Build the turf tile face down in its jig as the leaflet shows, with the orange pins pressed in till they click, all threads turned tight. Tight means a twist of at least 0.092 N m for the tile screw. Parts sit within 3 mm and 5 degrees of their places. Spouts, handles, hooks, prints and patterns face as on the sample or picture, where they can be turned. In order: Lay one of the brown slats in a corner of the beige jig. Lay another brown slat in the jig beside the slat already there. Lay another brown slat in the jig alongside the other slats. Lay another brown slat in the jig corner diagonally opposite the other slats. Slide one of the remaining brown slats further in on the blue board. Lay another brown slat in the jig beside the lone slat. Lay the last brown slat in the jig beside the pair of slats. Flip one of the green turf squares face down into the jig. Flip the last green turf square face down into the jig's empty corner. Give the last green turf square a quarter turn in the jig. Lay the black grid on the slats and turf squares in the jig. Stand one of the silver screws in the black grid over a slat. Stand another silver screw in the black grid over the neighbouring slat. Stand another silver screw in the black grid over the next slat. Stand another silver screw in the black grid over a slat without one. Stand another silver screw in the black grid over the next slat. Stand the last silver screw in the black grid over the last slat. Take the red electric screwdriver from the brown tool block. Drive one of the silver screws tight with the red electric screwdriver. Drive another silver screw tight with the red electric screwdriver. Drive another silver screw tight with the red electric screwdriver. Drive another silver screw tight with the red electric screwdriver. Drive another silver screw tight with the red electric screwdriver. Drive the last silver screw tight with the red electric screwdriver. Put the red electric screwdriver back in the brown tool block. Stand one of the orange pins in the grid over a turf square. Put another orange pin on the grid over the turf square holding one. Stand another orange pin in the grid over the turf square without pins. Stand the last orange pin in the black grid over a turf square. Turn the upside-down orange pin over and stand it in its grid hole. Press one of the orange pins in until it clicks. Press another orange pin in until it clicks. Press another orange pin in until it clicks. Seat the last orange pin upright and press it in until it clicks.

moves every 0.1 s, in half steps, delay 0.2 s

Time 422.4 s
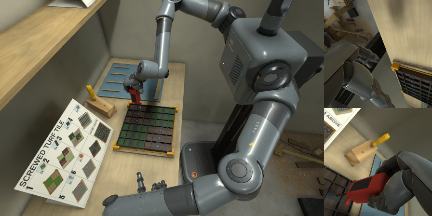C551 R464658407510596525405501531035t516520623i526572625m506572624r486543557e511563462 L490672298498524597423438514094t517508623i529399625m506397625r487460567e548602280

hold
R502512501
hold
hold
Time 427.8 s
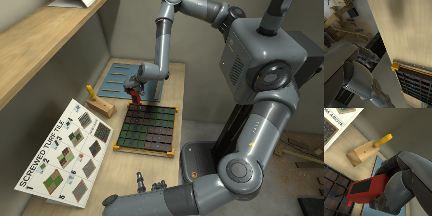C551 R464661407508596525404501529035t511519623i526569624m506572624r486543557e511565461 L490672298498524597423438514094t517508623i529399625m506397625r487460567e548602280

hold
R503504502499496497500t518551476i499479494
R503500502499486497500
R503498502499478497500e506488513
R502498501501472498500
R500498500500468500500i499477492
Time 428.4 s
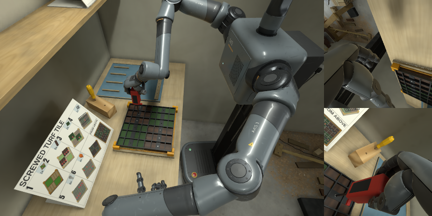C551 R464661407507596525402502522035t515519624i526570624m506572624r486543557e512564463 L490673298498524597423438514094t517508623i529399625m506397625r487460567e548602280

R501498498500468500500
R500496500500474500500
R500496500499478502500t504549477i498474492m500477490
R498492499499482502500
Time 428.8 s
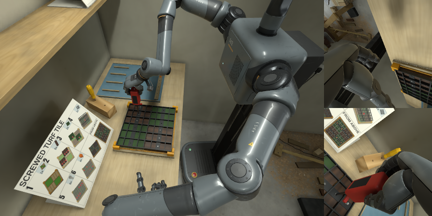C551 R464661407503596526400503500035t523520624i526572625m506570624r486543557e514562468 L490672298498524597423438514094t517508623i529399625m506397625r487460567e548602280

R499486502499488502500e508486507
R499474502t500549477i498473491
R501468505499504502500
R503472515500518500500
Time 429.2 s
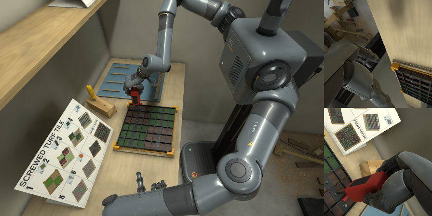C551 R464660407499597526402504483034t526520623i526573625m506569624r486543557e515561472 L489672298498524597423438514094t517508623i529399625m506397625r487460567e548602280

R505484528500530500500t500549477i498473491
R503494534500536500500
R501498535500538500500
R501500535502538501500t500548478i499474491
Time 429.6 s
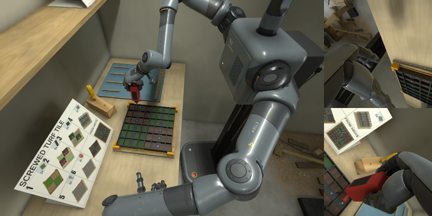C551 R464655411501597526400503495034t524520623i526573625m506570624r486543557e517558473 L490672298498524597423438514094t517508623i529399625m506397625r487460567e548602280

R502500533502536501500e499498495
R503500527500528500500e500496496
R502498520500520500500
hold
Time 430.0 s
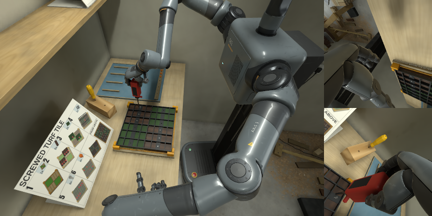C551 R465655418508596525403502523035t520520623i526572625m506571625r486543557e516558473 L489673298498524597423438514094t517508623i529399625m506397625r487460567e548602280

hold
R500498500
hold
hold
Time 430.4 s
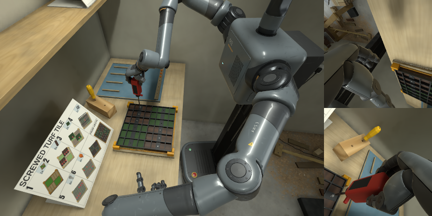C551 R465655421510596524405502531035t519520623i526572625m506571625r486543557e517558473 L489673298498524597423438514094t517508623i529399625m506397625r487460567e548602280

R503500495503500499500
R506504490504500500500
R506506490
R502506497t503548478i499475492m500475488
R500506500
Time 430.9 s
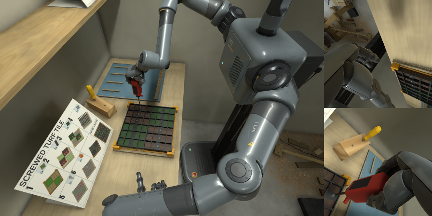C551 R465655421511596526405502531035t518520623i526572625m506571625r486543557e516558471 L490672298498524597423438514094t517508623i529399625m506397625r487460567e548602280

R502506501
R502506501
R502508501
R502512501
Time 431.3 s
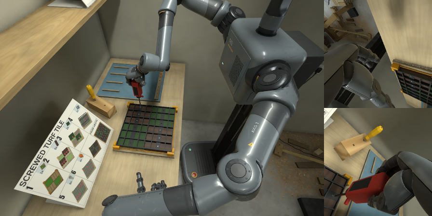C551 R465657420510596526405501531035t515521623i526572625m506573625r486543557e515559470 L489673298498524597423438514094t517508623i529399625m506397625r487460567e548602280

R502514501
hold
R502514504t510548478i499475492m500472488
R502514504
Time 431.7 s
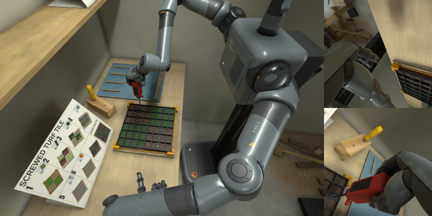C551 R465658420509596526405501531035t513521623i526572625m506573625r486543557e515560470 L490672298498524597423438514094t517508623i529399625m506397625r487460567e548602280

hold
R503514502
hold
R502514501
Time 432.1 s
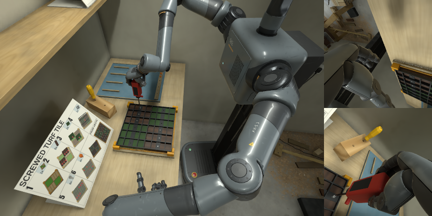C551 R465658420509596526405500531035t515521623i526572625m506573624r486543557e515560470 L490672298498524597423438514094t517508623i529399625m506397625r487460567e548602280

R501514503
hold
hold
R503514502
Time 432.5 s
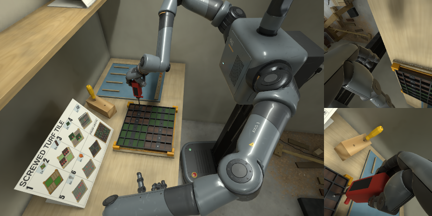C551 R465658420509596526405500531035t515521623i526572625m506573624r486543557e515560470 L490672298498524597423438514094t517508623i529399625m506397625r487460567e548602280

hold
hold
hold
R501512503
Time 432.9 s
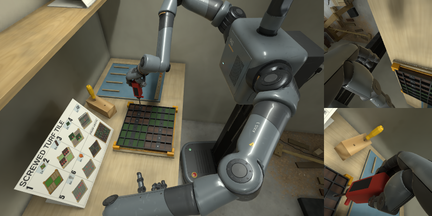C551 R466659420509596526405501531035t515521623i526572625m506573624r486543557e515561470 L490672298498524597423438514094t517508623i529399625m506397625r487460567e548602280

Rt509548478i499475492
R503512502
R502512504
R501512503
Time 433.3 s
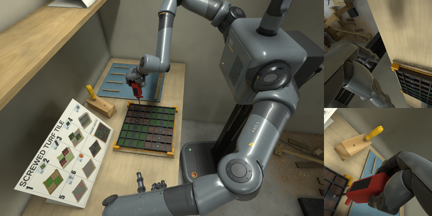C551 R465659420509596526405500531035t515521623i526572625m506573624r486543557e515561470 L490672298498524597423438514094t517508623i529399625m506397625r487460567e548602280

hold
R501512503
hold
hold
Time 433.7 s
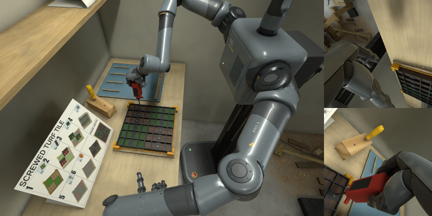C551 R466659420510596526405501531035t516521623i526572625m506572624r486543557e515561470 L490672298498524597423438514094t517508623i529399625m506397625r487460567e548602280

R502512504
R501512503
hold
hold
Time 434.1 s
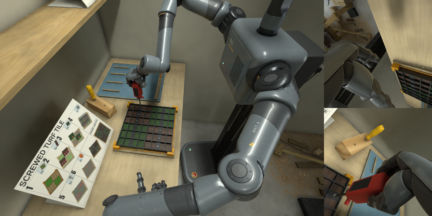C551 R466659420510596526405501531035t516521623i526572625m506572624r486543557e514561470 L490672298498524597423438514094t517508623i529399625m506397625r487460567e548602280

R501512503
hold
hold
R502512504
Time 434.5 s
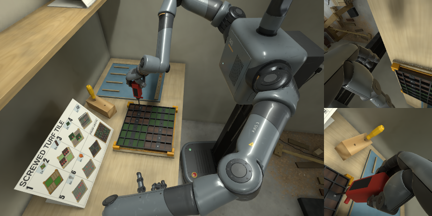C551 R465660420509596526405501531035t517521623i526572625m506572624r486543557e514561470 L490672298498524597423438514094t517508623i529399625m506397625r487460567e548602280

hold
R500512504
hold
hold
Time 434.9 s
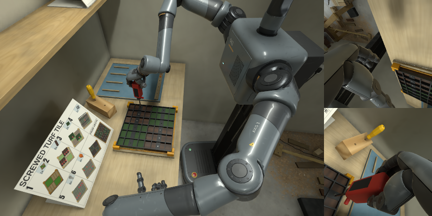C551 R466660419510596526405501531035t517521623i526572625m506572624r486543557e514561470 L490672298498524597423438514094t517508623i529399625m506397625r487460567e548602280

hold
R503512502
hold
hold
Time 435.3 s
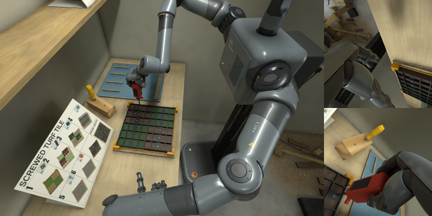C551 R465660420509596526405501531035t517520623i526572625m506572624r486543557e514561470 L490672298498524597423438514094t517508623i529399625m506397625r487460567e548602280

R500512504
hold
hold
hold
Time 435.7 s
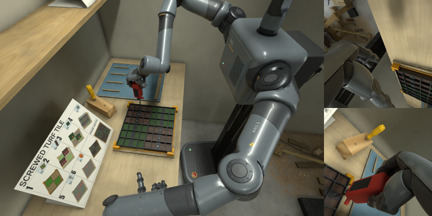C551 R466660419510596526405501531035t517521623i526572625m506572624r486543557e514562470 L490672298498524597423438514094t517508623i529399625m506397625r487460567e548602280

R500514504
hold
R501514503
hold
